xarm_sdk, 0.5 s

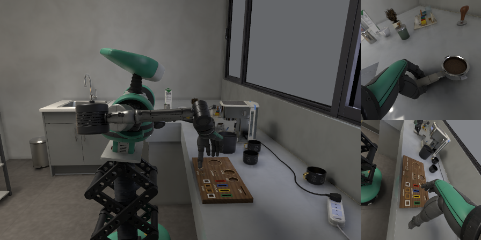R 329 -423 1042, 0 0 -100, 51 86 0, 96, tips 15 -12 123, 21 106 124, 4 106 125, -13 107 122, -28 104 102. L 559 559 868, 32 -1 -95, -5 -100 -1, 16, tips 15 -29 124, 24 -60 126, 7 -61 125, -10 -40 62, -21 -40 56. Base. Camera 155 -1202 1395, 10 96 -25, 99 -10 1
right.set_servo_cartesian([329.5, -422.7, 1041.7, -179.9, -0.1, 149.6])
right.set_gripper_position(850)
right.move_thumb(15.0, -12.1, 123.1)
right.move_index(21.1, 105.7, 124.2)
right.move_middle(4.0, 106.3, 125.3)
right.move_ring(-12.5, 106.7, 121.6)
right.move_little(-28.1, 104.4, 102.2)
left.set_servo_cartesian([559.4, 558.6, 867.6, -179.7, -18.7, -2.8])
left.set_gripper_position(146)
left.move_thumb(14.6, -28.9, 124.2)
left.move_index(23.6, -59.9, 125.7)
left.move_middle(6.7, -61.0, 124.9)
left.move_ring(-9.6, -39.9, 61.8)
left.move_little(-20.7, -39.9, 55.7)
base.move(0.0, 0.0, 0.0)

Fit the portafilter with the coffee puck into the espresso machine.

right.set_servo_cartesian([329.4, -422.8, 1041.7, -179.9, -0.1, 149.6])
right.move_thumb(14.9, -12.0, 123.1)
right.move_index(21.1, 105.6, 124.2)
right.move_ring(-12.6, 106.7, 121.6)
left.set_servo_cartesian([558.6, 558.4, 877.8, -179.8, -21.0, -2.8])
left.set_gripper_position(14)
left.move_thumb(19.2, -61.9, 110.5)
left.move_index(20.8, -42.0, 118.7)
left.move_middle(5.7, -47.4, 117.9)
left.move_ring(-9.5, -39.9, 57.6)
left.move_little(-20.7, -39.8, 53.4)
base.move(0.0, 0.1, 0.0)
